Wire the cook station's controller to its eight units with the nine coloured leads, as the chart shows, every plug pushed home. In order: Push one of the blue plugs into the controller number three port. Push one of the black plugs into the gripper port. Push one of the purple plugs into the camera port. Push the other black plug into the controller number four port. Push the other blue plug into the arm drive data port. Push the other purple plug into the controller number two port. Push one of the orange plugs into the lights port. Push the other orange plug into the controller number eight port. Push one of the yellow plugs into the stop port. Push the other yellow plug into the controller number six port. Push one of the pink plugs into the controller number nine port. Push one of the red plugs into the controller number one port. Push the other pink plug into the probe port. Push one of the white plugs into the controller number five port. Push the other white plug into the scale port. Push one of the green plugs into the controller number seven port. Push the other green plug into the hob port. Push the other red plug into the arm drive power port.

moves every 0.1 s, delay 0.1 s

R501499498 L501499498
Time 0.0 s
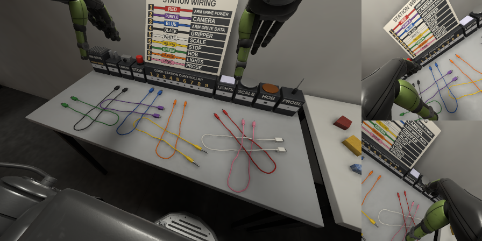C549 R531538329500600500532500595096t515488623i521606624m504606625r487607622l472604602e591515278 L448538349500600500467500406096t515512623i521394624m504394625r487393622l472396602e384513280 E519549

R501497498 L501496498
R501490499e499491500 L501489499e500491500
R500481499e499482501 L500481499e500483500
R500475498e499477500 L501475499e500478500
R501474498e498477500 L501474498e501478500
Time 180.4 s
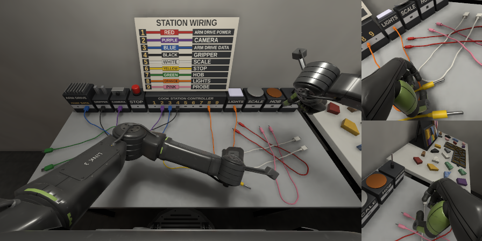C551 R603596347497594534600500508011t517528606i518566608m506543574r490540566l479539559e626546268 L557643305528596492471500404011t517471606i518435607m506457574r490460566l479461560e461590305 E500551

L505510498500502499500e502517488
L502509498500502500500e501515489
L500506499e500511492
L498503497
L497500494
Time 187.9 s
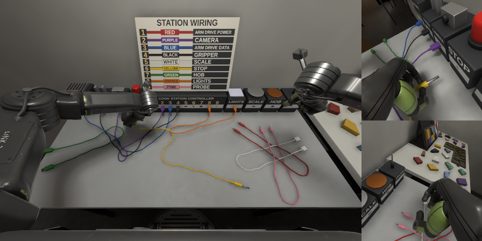C551 R603596347497594534600500508011t517528606i518566608m506543574r490540566l479539559e626546268 L444638361500597524600500500001t518465606i518443608m507455563r490457556l478458551e412562310 E500551

Lt501487493i503512492
Lt501492496i502508495m500500499l500500499
L499499500t500493497i501507496
L499498505501502500500
L499498511501504500500
L499497516500506500500
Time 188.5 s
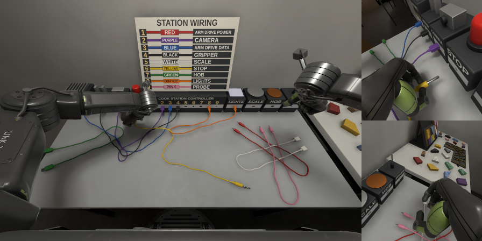C551 R603596347497594534600500508011t517528606i518566608m506543574r490540566l479539559e626546268 L444638362500597524600500499001t518465606i518443608m507455562r490457556l478458550e411562310 E500551

L499497518500506500500
L499498515
L499499511
L499499507500501500500
L499499505
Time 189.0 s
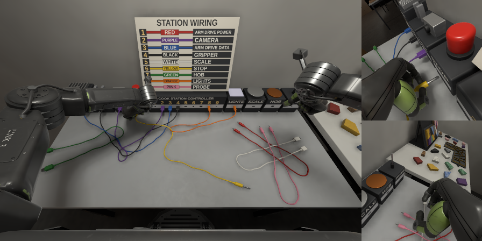C551 R603596347497594534600500508011t517528606i518566608m506543574r490540566l479539559e626546268 L444637371502597524600500492001t518465606i518443608m507455562r490457556l478458550e414562311 E500551

L499499504
L499499503501500500500
Lt501491495i502509494m500500501l500500501
Lt501490494i502510493
Lt501488493i503512492
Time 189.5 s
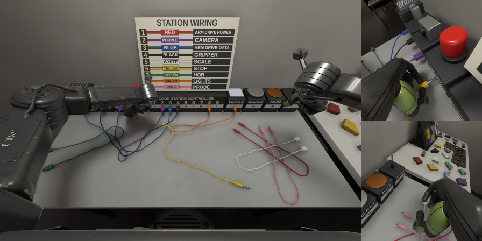C551 R603596347497594534600500508011t517528606i518566608m506543574r490540566l479539559e626546268 L444637373502597524600500491001t518465606i518443608m507455562r490457556l478458550e416562311 E500551

Lt501486492i503513491l501500500
L499498500t501484491i503516490
L499499503501498500500
L499499506502497500500
L500499508502498499500i503516489
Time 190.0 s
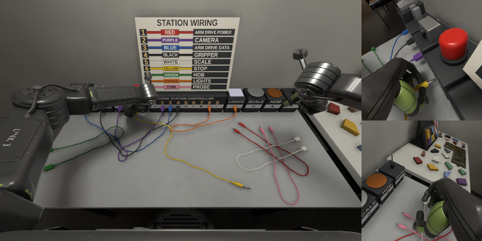C551 R603596347497594534600500508011t517528606i518566608m506543574r490540566l479539559e626546268 L444638374501597525600501493000t518464606i519443608m507455563r489457556l478458551e416562312 E500551

L501498510501498499500
L500498510
L499498510501499500500
L500498512501499500500
L500498513501499500500
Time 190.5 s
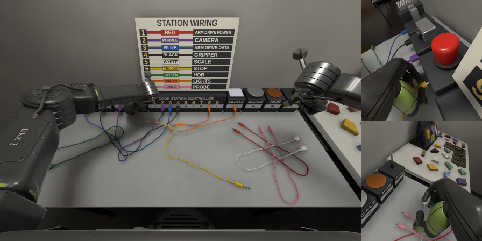C551 R603596347497594534600500508011t517528606i518566608m506543574r490540566l479539559e626546269 L444638379501597526600500497000t515464606i518443608m507455563r489457556l478458551e420563313 E500551

L499497513501499500500
L499497512
L499497510
L499497507
L499497502501502500500
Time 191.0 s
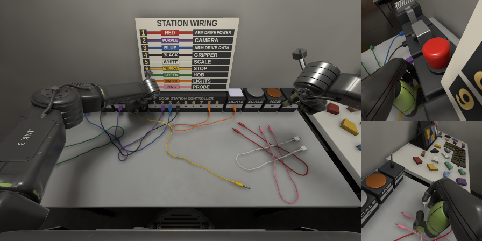C551 R603596347497594534600500508011t517528606i518566608m506543574r490540566l479539559e626546269 L444638382500597526600500498000t513464605i518443608m507455563r489457556l478458551e423564315 E500551

L499497497501504500500
L499497496500504500500
hold
hold
R492504491501508500500 Lt503488493i503512492
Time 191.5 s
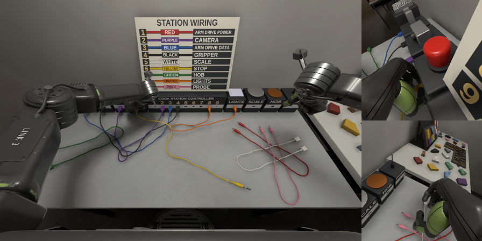C551 R603596347497594534600500508011t517528606i518566608m506543574r490540566l479539559e626546268 L444638380501596526600500494000t515464606i518443608m507455563r489457556l478458551e421563313 E500551

R484510484500516500500 L499495497t501496498i501504498
R477515478499523500500 L497484493t500501500i500499500
R473518474499528500500e481500534 L493472488t500504501i500497499
R471519472499530500500e477494536 L480466481501500500500t499505501i499494500
R471518472499530500500e476491534 L468468475501500499500t500506500i499492500m500501505r500501502l500501501
